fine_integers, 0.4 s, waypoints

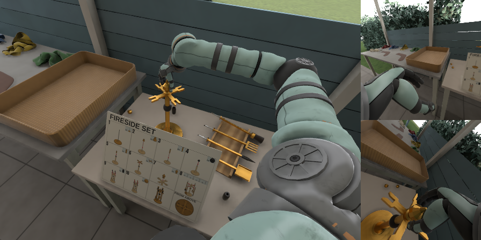R 544 -372 307, -1 -1 -100, 99 -12 -1, 42, tips 13 12 105, 20 66 105, 6 67 105. L 459 358 322, -11 -64 -76, -99 17 0, 46, tips 13 -10 105, 18 -68 105, 3 -69 105. Base. Head -39 44. Camera 95 -52 703, 51 -46 -73, -63 -78 5
54384,-37168,30741,23482,20868,-265,4205,1284,1162,10476,2046,6602,10523,580,6653,10509,45902,35832,32155,16345,-19413,5972,4620,1278,-983,10469,1784,-6836,10535,331,-6891,10521,0,0,0,-6791,7600

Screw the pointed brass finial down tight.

54400,-37178,30752,13415,28425,-88,4273,1263,1150,10476,2043,6669,10520,577,6713,10504,45917,35833,32146,16350,-19418,5966,4681,1289,-953,10466,1779,-6768,10538,334,-6896,10517,-1,1,-4,-6791,7600
